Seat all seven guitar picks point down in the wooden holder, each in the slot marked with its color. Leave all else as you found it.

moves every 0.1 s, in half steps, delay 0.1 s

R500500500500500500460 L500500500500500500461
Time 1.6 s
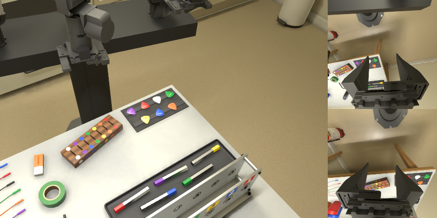C549 R448655420500600500592500539075 L518629457500600500592500539075

R504502493499502496460 L499502491500498500500
R508506482500506487460 L495502477500496500500
R516510459501512473478 L491508451501490498500
R523510434498520455500 L485516421499486497500
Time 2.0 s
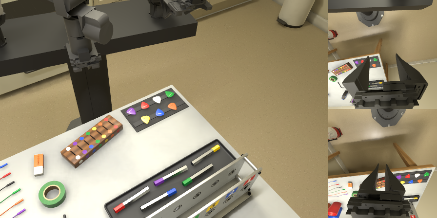C549 R449656417505600500593495537014 L518629454500600500591500541061

R524502411494522443500 L475528399499482497500
R517492400492522438500 L468536394499480497500
R506484394486518436500 L460544393501480498500
R492480394481516437500 L454552393501480498500
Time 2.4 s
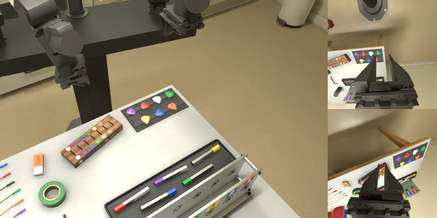C549 R454656397546588491587457523014 L512636432502600499585499553036

R475470401476514441500 L448558398499480497500
R462458413472512446500 L444564409499480497500
R459454433473508455500 L442566415499480497500
R466460457477504469500 L442570417499480497500
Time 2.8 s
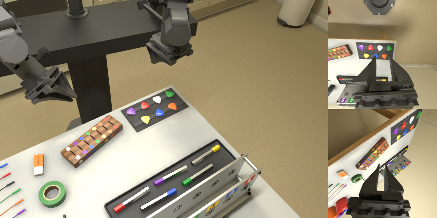C549 R448649380573563472568432526014 L501648413503600498576499564036

R479476476487502483500 L439574424499480497500
R488488492 L435580431500480500500
R496496499499500497500 L441580444500484500500
L450576454501486498500
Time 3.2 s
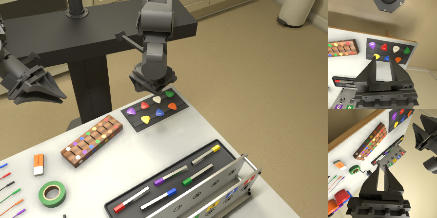C549 R445647377577556468564429529014 L490662399504600496568500574036

L467560472501490498500
L482542485
L492522497
hold
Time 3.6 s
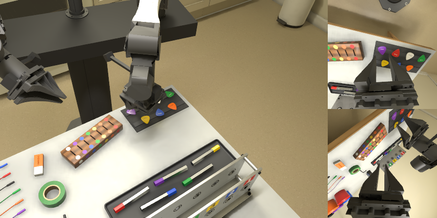C549 R445647377577556468564429529014 L485670395505600496564500577036

L499508502
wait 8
L497514503
L496522505
L496528507500502500500
L496524507500504500500
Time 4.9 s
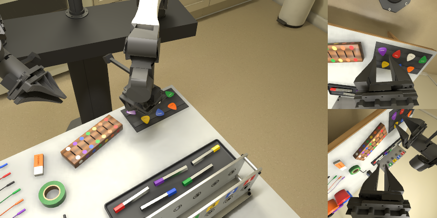C549 R445647377577556468564429529014 L485673396505600497564499577036

L494516504498504499500
L496512501
L498512499
L499514497
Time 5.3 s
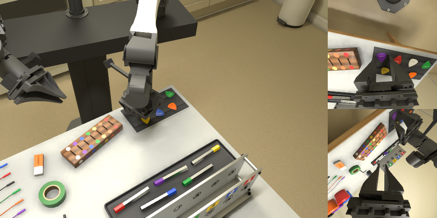C549 R445647377577556468564429529014 L484678397505600497566499575036

L497516497
L499520497498500499497
hold
hold
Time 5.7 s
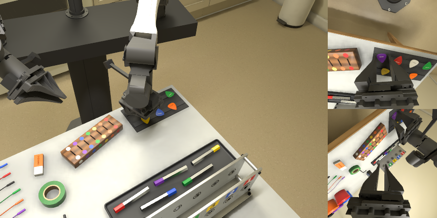C549 R445647377577556468564429529014 L484678397505600496566500576033

L500520500500502500497
hold
L497520501501500498497
L499520502
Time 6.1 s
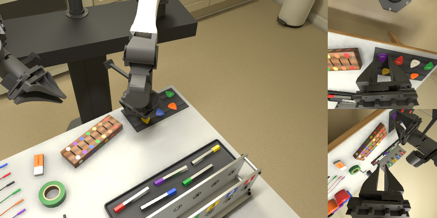C549 R445647377577556468564429529014 L484678397504600495566501575027

L501520503503500499497
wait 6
L500516500
L500502500
L500486500
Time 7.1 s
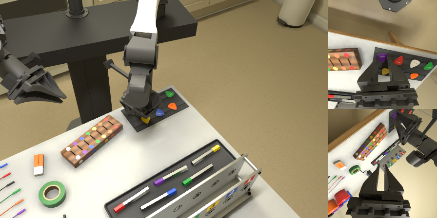C549 R445647377577556468564429529014 L484678397504600496566501575026

L499480502
L499482502
L499488502
hold
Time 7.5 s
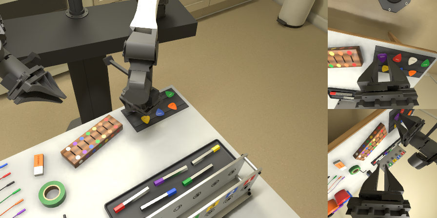C549 R445647377577556468564429529014 L484674397504600496566500575026

hold
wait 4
R511498499 L498494499500498500500
R526500498 L495486496499494504500
R550506496 L477478486495484515500
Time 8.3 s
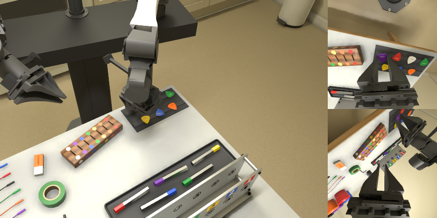C549 R446647377577556468564429529014 L484672397504600496565501576026

R571512497499500502500 L461474472491474527500
R572516499 L451470458488462540500
R559518499499502502500 L450466449488452549500
R540516499 L450458447490448556500
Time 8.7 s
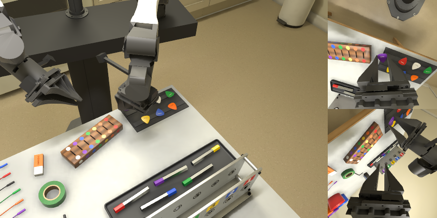C549 R457648376576556468564429530014 L477670392489599491551513585026

R526512498 L454450448493450559500
L459442452496454560500
R507502498 L467440459501460559500
L474452470502472549500
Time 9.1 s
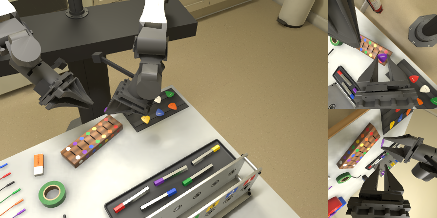C549 R462651376576557467565430529014 L468661382457588478511530595026

L478466478502480537500
L484482486501490522500
L493492489
L498494493
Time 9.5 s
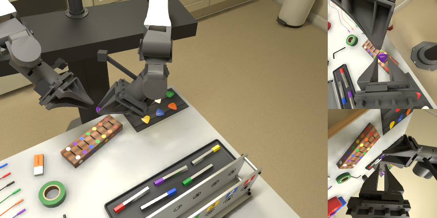C549 R462651376576556467565430529014 L463656377439574472489527596026

hold
hold
L501502498
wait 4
R506504500
R509510503498500499500
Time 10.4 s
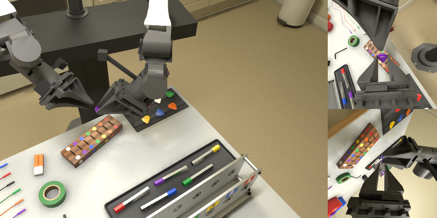C549 R462651376576556467565430529014 L463655377439574471489528595026

R513516505
R515520505
R516522501500502500500
R517522499
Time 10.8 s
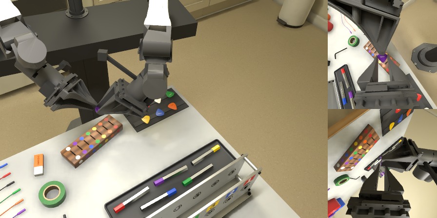C549 R465654377576556467564430530014 L463655377439574471489528595026

R515518501
R513512500
R509506499
hold
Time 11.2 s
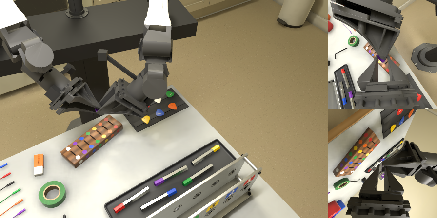C549 R467656377576556467565430529014 L463655377439574471489528595026

hold
R505498498500500500486
hold
hold
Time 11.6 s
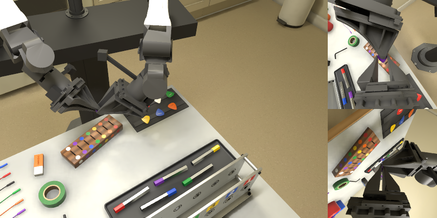C549 R467656377576556467565430529001 L463655377439574471489528595026

hold
hold
hold
L498502499500500500510
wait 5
